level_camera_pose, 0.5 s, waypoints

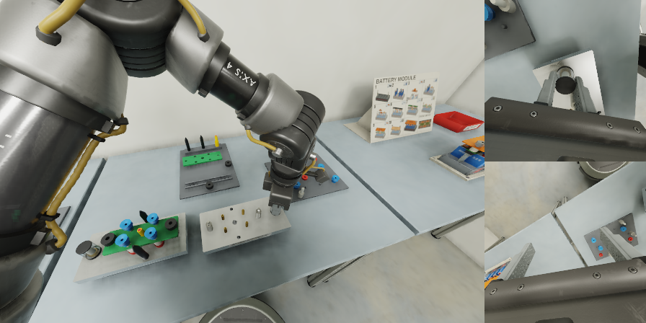R 463 140 198, 0 100 0, -100 0 2, 110. L 98 408 252, 0 100 0, -28 0 -96, 29. Base. Head 1 43. Camera 1351, 0 68 73, 100 0 0
R616535299500600500400500502110 L525602313500600500472500404029 B500500500 E500500

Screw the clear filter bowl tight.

R616535300 L525602313500600500402500482000 E499500
